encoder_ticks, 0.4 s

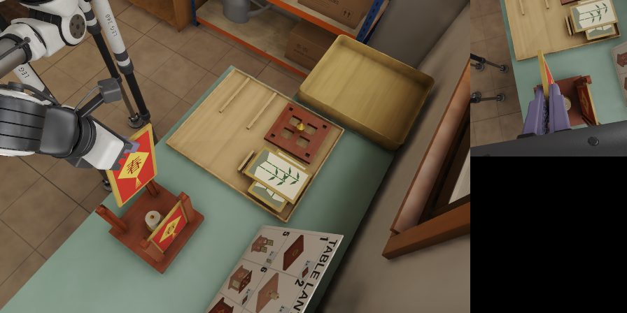R joints 56 106 -64 77 -50 107 -68, 731 -48 374, -10 47 -88, 96 27 4, 4. Torso joints 640. Base. Camera 1050 -83 875, -33 31 -89, 62 78 4
2686,3252,1320,2924,1479,3270,1280,4,640,0,0,2048

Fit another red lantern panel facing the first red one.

2733,3241,1316,2840,1592,3332,1222,0,641,0,0,2048
